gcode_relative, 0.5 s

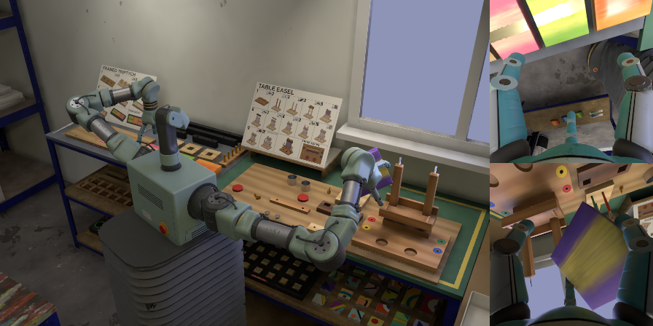R 499 -456 261, 68 19 -70, 34 78 53, 137, tips 0 -70 149, 70 35 146, -72 37 145. L 243 459 190, 0 0 -100, 48 -88 0, 142, tips 0 82 147, 71 -41 147, -71 -41 147. Base. Camera -698 -1177 1131, 57 65 -50, 74 -68 -3

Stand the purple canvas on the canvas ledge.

T1 G91 G1 X45.3 Y-64.2 Z-52.3 A19.2 B6.0 C-19.1 S122.7
T2 G91 G1 X0.0 Y-0.3 Z0.1
